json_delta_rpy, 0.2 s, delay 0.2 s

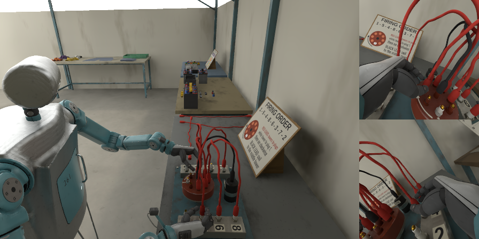R 588 -113 89, 52 84 -16, 85 -52 7, 20, tips 17 32 124, 21 67 126, 4 66 125. L 617 100 118, 31 -82 -47, -94 -32 -6, 18, tips 18 -29 124, 20 -64 126, 4 -61 124. Base. Camera 439 -662 699, 13 90 -41, 99 -15 -2

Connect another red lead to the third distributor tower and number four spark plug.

{"right": {"position": {"x": -4.5, "y": -7.3, "z": 25.1}, "grip": 0.30, "thumb": {"thumb_x": -0.8, "thumb_y": -1.0, "thumb_z": 0.0}, "index": {"index_x": 0.2, "index_y": -1.0, "index_z": -0.3}}, "left": {"position": {"x": -8.3, "y": 23.2, "z": 12.7}, "grip": 0.30}}
